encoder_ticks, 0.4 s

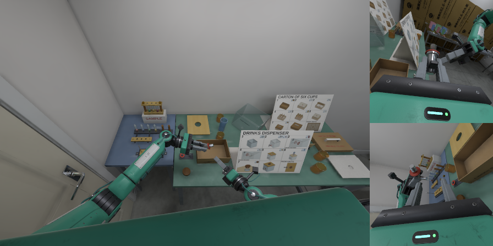R joints -20 53 -38 121 -79 -27 -7, 409 -220 243, 90 39 -21, 2 -50 -87, 44. L joints 26 5 -45 73 -75 67 -76, 483 -162 265, -30 -95 -12, -94 27 21, 20. Torso joints 910. Base. Camera 132 -12 897, 64 -8 -76, -13 -99 0
1819,2649,1613,3425,1145,1737,1964,44,2344,2107,1532,2881,1190,2810,1183,20,910,0,0,2048

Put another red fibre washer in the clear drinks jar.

1835,2655,1615,3419,1130,1789,2042,44,2385,2140,1527,3043,1172,2781,1361,0,910,0,0,2048
